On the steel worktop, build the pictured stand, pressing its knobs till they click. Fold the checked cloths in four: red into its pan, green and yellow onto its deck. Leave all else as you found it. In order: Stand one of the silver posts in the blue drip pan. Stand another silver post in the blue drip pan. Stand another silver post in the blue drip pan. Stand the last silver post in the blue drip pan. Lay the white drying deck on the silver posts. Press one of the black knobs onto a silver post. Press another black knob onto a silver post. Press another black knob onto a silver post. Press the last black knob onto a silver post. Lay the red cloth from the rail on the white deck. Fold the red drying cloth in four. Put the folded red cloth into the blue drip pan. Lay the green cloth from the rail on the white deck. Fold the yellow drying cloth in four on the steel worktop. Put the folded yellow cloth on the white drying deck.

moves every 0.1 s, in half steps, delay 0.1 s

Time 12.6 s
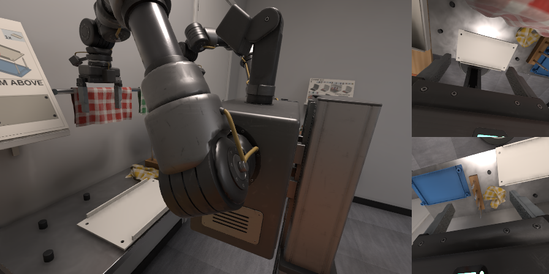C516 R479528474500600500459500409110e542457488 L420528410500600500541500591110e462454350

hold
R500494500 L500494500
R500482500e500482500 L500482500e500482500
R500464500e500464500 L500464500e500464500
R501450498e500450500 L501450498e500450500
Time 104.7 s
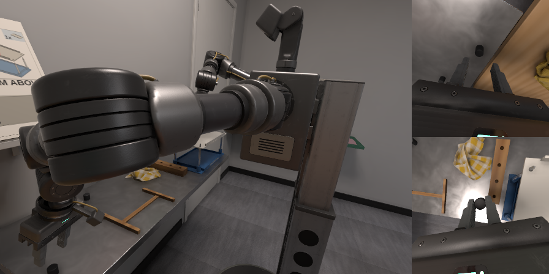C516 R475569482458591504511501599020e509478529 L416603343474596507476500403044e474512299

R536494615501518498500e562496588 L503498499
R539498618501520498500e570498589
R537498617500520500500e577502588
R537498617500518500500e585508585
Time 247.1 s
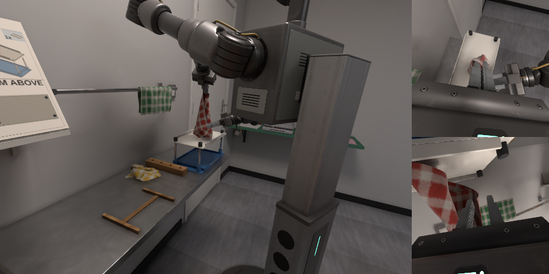C516 R505560512406535502496494400026e621534554 L502516523513574566593514466002e442445447

R493502501
hold
hold
R500500500500500500494
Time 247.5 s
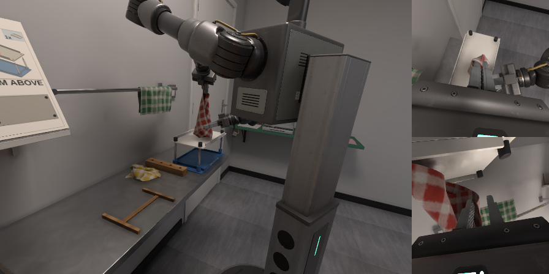C516 R503561512406535502496494400026e619535554 L502516523513574566593514466002e442445447

hold
hold
R501500498500500500494
hold
R501500498500500500495
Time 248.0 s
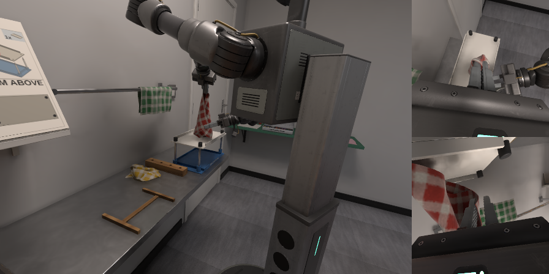C516 R503561512406535502496494400014e619535554 L502516523513574566593514466002e442445447

hold
R500500500500500500497
hold
R500500500500500500497
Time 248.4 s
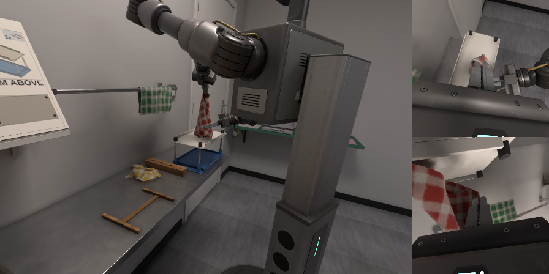C516 R503561512406535502496494400002e619535554 L502516523513574566593514466002e442445447

hold
hold
R500498500500500500504
hold
hold
